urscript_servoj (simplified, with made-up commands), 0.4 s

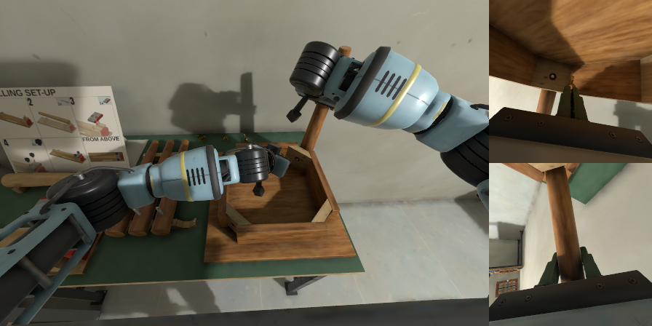R joints 116 31 -78 91 36 -107 92, 666 -262 255, 54 -54 -64, 71 71 1, 37. L joints 99 8 -86 89 25 -54 57, 597 -134 105, 65 -50 -58, 62 79 2, 3. Torso joints 360. Base. Camera 209 -4 519, 66 -3 -75, -5 -100 0
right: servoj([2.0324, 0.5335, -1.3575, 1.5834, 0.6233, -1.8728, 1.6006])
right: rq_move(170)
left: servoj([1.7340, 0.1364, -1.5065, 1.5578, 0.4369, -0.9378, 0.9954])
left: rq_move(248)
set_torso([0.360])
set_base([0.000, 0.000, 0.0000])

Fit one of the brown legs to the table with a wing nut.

right: servoj([2.0297, 0.5248, -1.3523, 1.6114, 0.6261, -1.9041, 1.6199])
right: rq_move(193)
left: servoj([1.7337, 0.1373, -1.5063, 1.5599, 0.4359, -0.9387, 0.9962])
left: rq_move(255)
